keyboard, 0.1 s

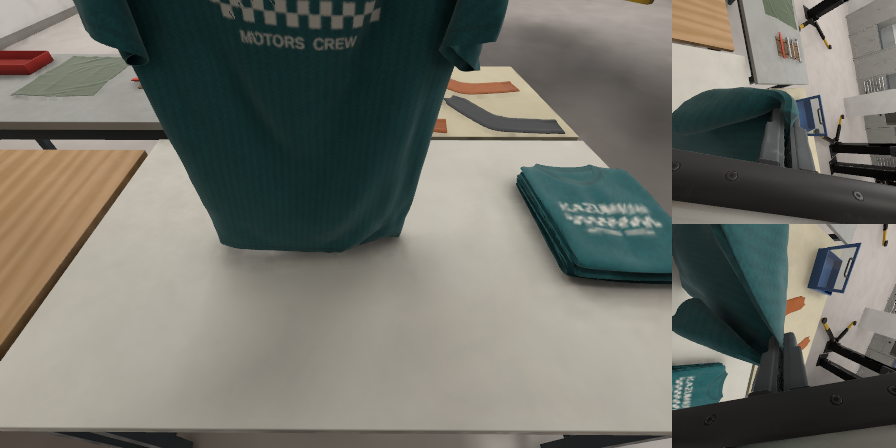R 128 -69 415, -20 74 64, -46 -65 61, 2. L -218 -66 400, -42 52 74, 38 -64 66, 3. Base. Head 0 48. Camera 1354, 0 74 67, 100 0 0

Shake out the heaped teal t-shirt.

R> x1 L> x3
